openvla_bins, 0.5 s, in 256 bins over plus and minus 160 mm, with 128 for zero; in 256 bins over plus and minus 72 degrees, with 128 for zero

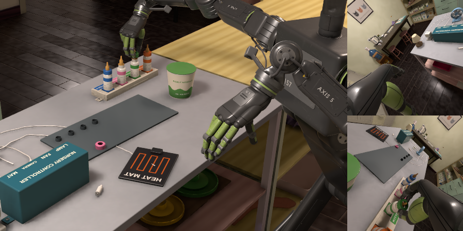R -148 -238 2194, -5 88 48, -52 39 -76, 23, tips 15 26 125, 24 64 125, 6 65 125, -10 43 56, -22 42 51. L 122 63 1247, -4 87 48, 90 -18 39, 96, tips 15 12 123, 21 -106 124, 4 -106 125, -13 -107 122, -28 -104 102. Base. Camera 1840, 4 -87 -48

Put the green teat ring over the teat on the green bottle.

127 137 133 128 128 128 23 128 128 128 128 128 128 128 128 128 128 128 128 128 128 128 128 128 128 128 128 128 255 128 128 128 128 128 128 128 128 128 128 128 128 128 128 128 128 128 128
